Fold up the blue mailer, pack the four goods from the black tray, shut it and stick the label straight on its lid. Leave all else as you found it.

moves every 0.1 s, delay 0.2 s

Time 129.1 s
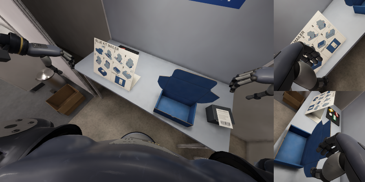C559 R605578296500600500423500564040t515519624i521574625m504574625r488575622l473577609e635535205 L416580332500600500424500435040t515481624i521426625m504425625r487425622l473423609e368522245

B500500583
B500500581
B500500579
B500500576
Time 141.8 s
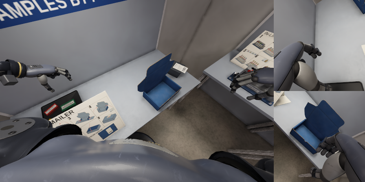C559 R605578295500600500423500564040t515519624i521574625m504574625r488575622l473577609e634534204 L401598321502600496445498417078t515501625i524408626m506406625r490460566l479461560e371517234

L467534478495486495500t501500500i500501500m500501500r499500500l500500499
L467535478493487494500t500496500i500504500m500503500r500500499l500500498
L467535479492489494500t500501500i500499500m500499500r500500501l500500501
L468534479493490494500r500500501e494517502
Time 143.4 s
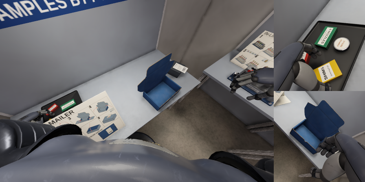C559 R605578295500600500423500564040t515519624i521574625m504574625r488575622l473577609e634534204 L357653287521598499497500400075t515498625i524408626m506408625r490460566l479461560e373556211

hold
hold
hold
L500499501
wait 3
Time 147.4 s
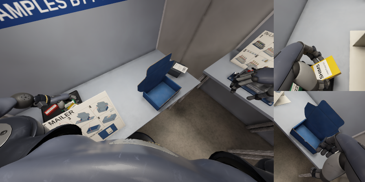C559 R605578295500600500423500564040t515519624i521574625m504574625r488575622l473577609e634534204 L402639309523594477459488409045t515488624i524427625m506427625r490458556l478459551e365543238

L548482523498507500500
L547481522498507501500
L547480522498506502500
L548479521498505503500
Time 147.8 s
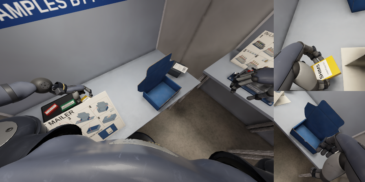C559 R605578295500600500423500564040t515519624i521574625m504574625r488575622l473577609e634534204 L426631320519593470447484417045t515488624i524427625m506427625r490457556l478458551e364547258

L548478519498505504500
L549478516499504504500
L549477513499503505500
L550477509500502506500e524505551
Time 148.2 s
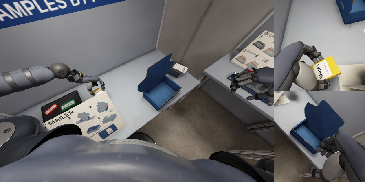C559 R605578295500600500423500564040t515519624i521574625m504574625r488575622l473577609e634534204 L444623327512593466442479422045t515488624i524427625m506427625r490457556l478458551e367552272

L551478504501500507500
L552479499502498508500
L552481493502496508500
L552484487503494508500
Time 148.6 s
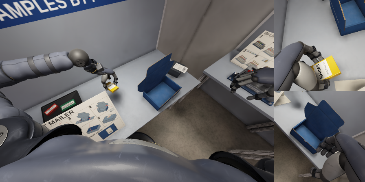C559 R605578295500600500423500564040t515519624i521574625m504574625r488575622l473577609e634534204 L465613331503594465442474423045t515488624i524427625m506427625r490457556l478458551e377555294

L551488483505492507500e554492547
L551490480506491507500e559492544
L552494479506489506500e569495540
L553499479507488505500e577496534
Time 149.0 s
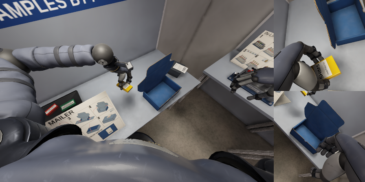C559 R605577295500600500423500564040t515519624i521574625m504574625r488575622l473577609e634534204 L487606326494595470452471417045t515488624i524427625m506427625r490457556l478458551e397553315

L552505483508486504500e581500525
L553509488508485502500e578504516
L551515496508485500500e571508507
L549519504508485499500e563513500
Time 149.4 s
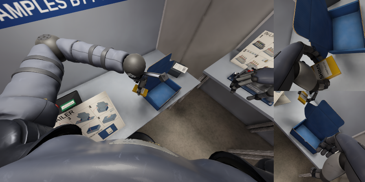C559 R605578295500600500423500564040t515519624i521574625m504574625r488575622l473577609e634534204 L513607318491598481473479406045t515488624i524427625m506427625r490457556l478458551e438553331

L546522513507486497500e550516496
L542525520507487495500e541516493
L538527526506488494500e533516492
L536527529505489493500e527524490
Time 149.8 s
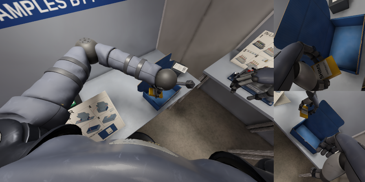C559 R605578295500600500423500564040t515519624i521574625m504574625r488575622l473577609e634534204 L532614320495599489491489401045t515488624i524427625m506427625r490457556l478458551e457557331

L533528531505489493500e521539486
L531529533504489492500e518547482
L528531534504490492500e518541481
L524530532504491492500
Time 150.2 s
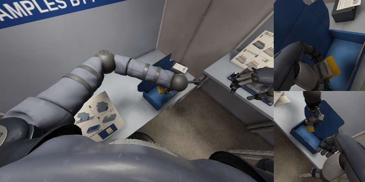C559 R605578295500600500423500564040t515519624i521574625m504574625r488575622l473577609e634534204 L548626332505600497509497400045t515488624i524427625m506427625r490457556l478458551e470568326

L514519520502494495500
L504507508501498498500
hold
hold
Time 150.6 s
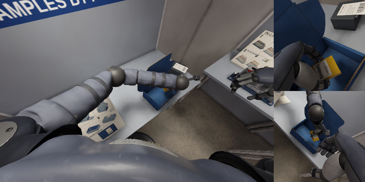C559 R605577295500600500423500564040t515519624i521574625m504574625r488575622l473577609e634534204 L559637344514599503522500402045t515488624i524427625m506427625r490457556l478458551e477580319

hold
hold
L505510508501497497500
L510521515501495495500
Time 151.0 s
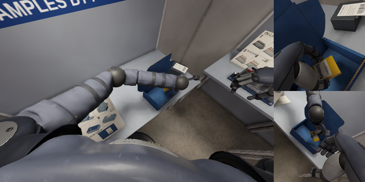C559 R605577295500600500423500564040t515519624i521574625m504574625r488575622l473577609e634534204 L559637345514599503522500402045t515488624i524427625m506427625r490457556l478458551e477580319

L510531514501496496500
L506536509501497497500e510521483
L502535504e507521483
L500530500
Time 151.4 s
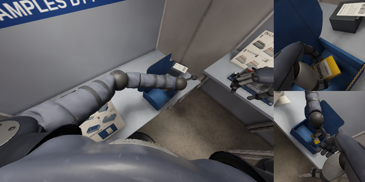C559 R605577295500600500423500564040t515519624i521574625m504574625r488575622l473577609e634534204 L563647350519598505527500404045t515488624i524427625m506427625r490457556l478458551e481586313

L500524499
L500519500
L500510500
hold
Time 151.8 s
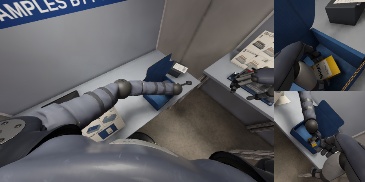C559 R605578295500600500423500564040t515519624i521574625m504574625r488575622l473577609e634534204 L563660351520598506528500404045t515488624i524427625m506427625r490457556l478458551e484592308

hold
hold
Lt501490499i499505499m500505498
Lt500497500i500502500m500502500
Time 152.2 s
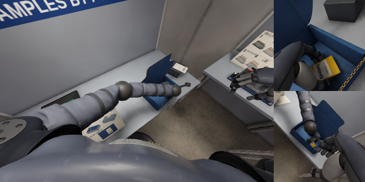C559 R605578295500600500423500564040t515519624i521574625m504574625r488575622l473577609e634534204 L563662350520598506528500404045t515488624i524427625m506427625r490457556l478458551e484592308

Lt500501500i500499500m500499500
Lt500502500i500498500m500498500
Lt500503500i500496500m500496500
Lt500504500i500496500m500496500
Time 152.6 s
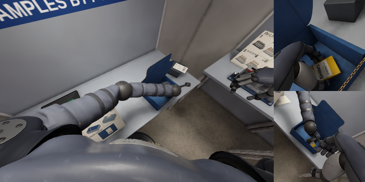C559 R605578295500600500423500564040t515519624i521574625m504574625r488575622l473577609e634534204 L563662350520598506528500404049t515490624i524426626m506426625r490457556l478458551e484592308

Lt500510500i500486500m500486500r500502504l501502503
Li500485500m500485500r500501503l500501503
Lt500504500r500502507l500501504
Lr500501504
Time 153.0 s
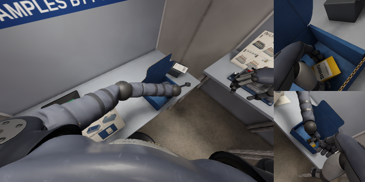C559 R605578295500600500423500564040t515519624i521574625m504574625r488575622l473577609e634534204 L563661351520598506528500404065t515497624i524416626m507417626r490458558l478459553e484592308

Lr500500504l501502504
Lr500500502
L500498500r500500502l501501503
L500495500r500500502
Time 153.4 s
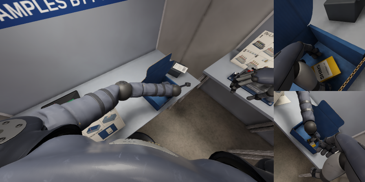C559 R605578295500600500423500564040t515519624i521574625m504574625r488575622l473577609e634534204 L563661351520598506528500404075t515498624i524409626m507409625r490459563l478460557e484592308

L500490500r500500502
L499477500r500501501l500500501
L499463500500501500500e492485516
L497454497499503501500
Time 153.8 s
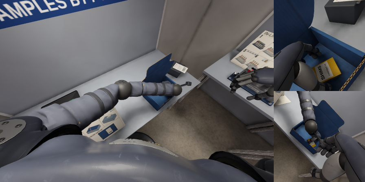C559 R605578295500600500423500564040t515519624i521574625m504574625r488575622l473577609e634534204 L563658350520598506528500404075t515498624i524409626m507409625r490459566l479461559e483592309

L495452491497506502500
L488457480496511504500
L481463470495514504500e474486518
L477467465495515504500
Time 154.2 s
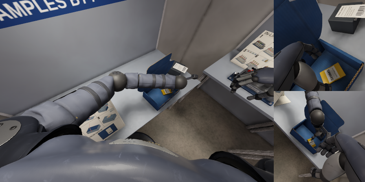C559 R605578295500600500423500564040t515519624i521574625m504574625r488575622l473577609e634534204 L560636346518598501519498402075t515498624i524409626m507409625r490460566l478461560e475583318

L474469464495515504500
L472471465494515504500
L470472466494515504500
L467473468494515504500e472488509
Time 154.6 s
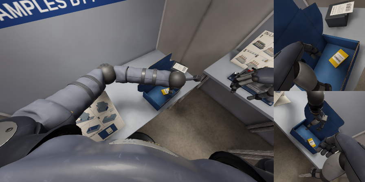C559 R605578295500600500423500564040t515519624i521574625m504574625r488575622l473577609e634534204 L551624332512599492500492400075t515498624i524409626m507409625r490460566l478461560e466580323

L464474470494515504500e470485509
L460476475494515504500e465475511
L456478480494515504500e459474509
L453481488494514504500
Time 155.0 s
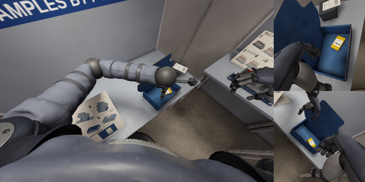C559 R605578295500600500423500564040t515519624i521574625m504574625r488575622l473577609e634534204 L536612318504598483478484404075t515498624i524409626m507409625r490460566l478461560e454575327

L450484497494514505500
L449488506495513505500
L449492513496511504500
L450496518497510503500
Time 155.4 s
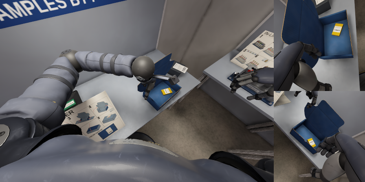C559 R605578295500600500423500564040t515519624i521574625m504574625r488575622l473577609e634534204 L514604315493597476460475412075t515498624i524409626m507409625r490460566l478461560e434566329

L450499521498509503500
L451502524499508503500
L452504525499508503500
L453507525500508502500
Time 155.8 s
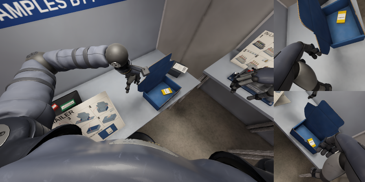C559 R605578295500600500423500564040t515519624i521574625m504574625r488575622l473577609e634534204 L492603323485595474449470420075t515498624i524409626m507409625r490460566l478461560e409563322

L452509524500507500500
L451511521500507498500
L450514517501506496500
L449518508502506494500
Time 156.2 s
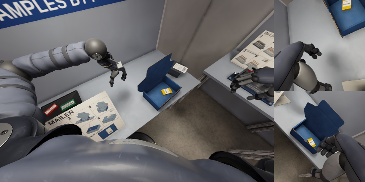C559 R605578295500600500423500564040t515519624i521574625m504574625r488575622l473577609e634534204 L471606334482595475440469426075t515498624i524409626m507409625r490460566l478461560e390562308

L449521500502506492500
L451522490502505490500
L453523483503504490500
L455523478504503491500
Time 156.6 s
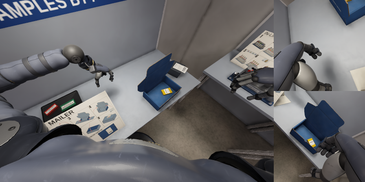C559 R605578295500600500423500564040t515519624i521574625m504574625r488575622l473577609e634534204 L450614336490597478431477431075t515498624i524408626m507409625r490460566l478461560e374559288

L456523476504503492500
L455522476504502493500
L454521476504500495500
L454520476503500498500e499481469
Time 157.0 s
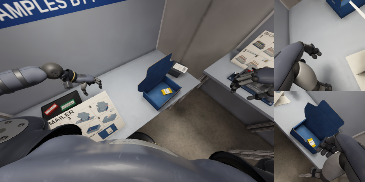C559 R605578295500600500423500564040t515519624i521574625m504574625r488575622l473577609e634534204 L430624327502599484426490434075t515498624i524408626m507409625r490460566l478461560e365548264

L454519477503500499500e500488472
L454518478504500500500e501494474
L454518478504500501500e501498474
L454519478504499501500e501502474
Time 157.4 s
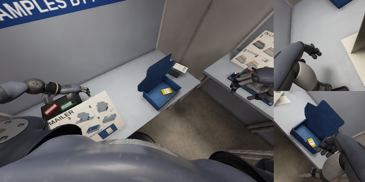C559 R605578295500600500423500564040t515519624i521574625m504574625r488575622l473577609e634534204 L410633317506599489426497433075t515498624i524408626m507409625r490460566l478461560e364539250

L454520478504499502500
L456522479504499503500
L459524481504498503500
L471525487503499503500
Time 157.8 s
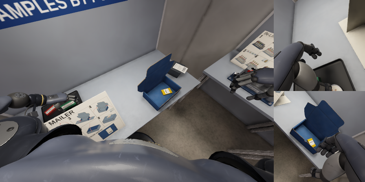C559 R605578295500600500423500564040t515519624i521574625m504574625r488575622l473577609e634534204 L390642308504600495427500431075t515498624i524409626m507409625r490460566l478461560e365540239

L484524493502499503500
L494515498
hold
hold
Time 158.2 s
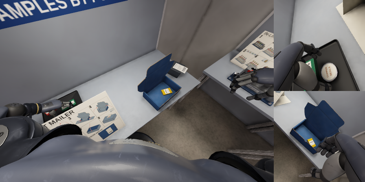C559 R605578295500600500423500564040t515519624i521574625m504574625r488575622l473577609e634534204 L379652303500600500429500429075t515498624i524409626m507409625r490460566l478461560e365546236

hold
L501508499t500496500i500503500m500504500
L501517499t500495500i500504500m500505500
L501520500t500495500i500504500m500505500
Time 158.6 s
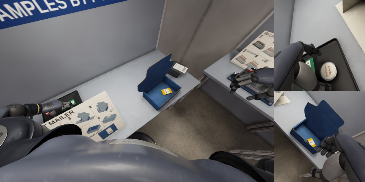C559 R605578295500600500423500564040t515519624i521574625m504574625r488575622l473577609e634534204 L379653303500600500429500429074t515498624i524409626m507409625r490460566l478461560e365546236

L501518500t500495500i500504500m500505500
L500514500t500496500i500504500m500505500
L500509499t500496500i500504500m500505500
Lt500496500i500504500m500505500
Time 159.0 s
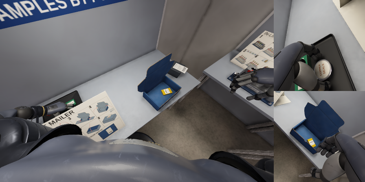C559 R605578295500600500423500564040t515519624i521574625m504574625r488575622l473577609e634534204 L379662303500600500429500429061t515491624i524415626m506416626r490460566l478461560e364552240

Lt500496500i500504500m500505500
Lt500496500i500505500m500505500
Lt500496500i500505500m500505500
Lt500501500i500505500m500501500
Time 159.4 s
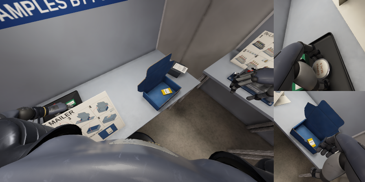C559 R605578295500600500423500564040t515519624i521574625m504574625r488575622l473577609e634534204 L379662303500600500429500429052t515488624i524419626m506421626r490460566l478461560e364552240

Li500506500
Li500502500
Lt500494499m500503499
Lt500488499i499502499m500505499r500500498l501500498
